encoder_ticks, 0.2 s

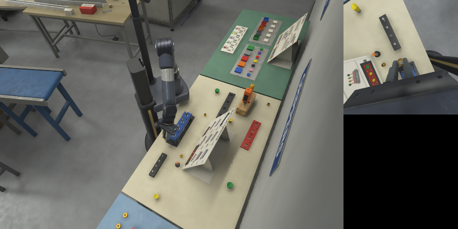R joints 112 31 101 -21 35 56, -153 -396 151, -29 -16 -95, -47 88 0, 16. Torso joints 577. Base. Camera -300 -1101 1356, 17 57 -81, 92 -39 -9
3327,2399,3200,1806,2443,2680,16,577,0,0,2048

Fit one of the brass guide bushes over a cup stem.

3268,2354,3276,1763,2444,2815,0,576,0,0,2048
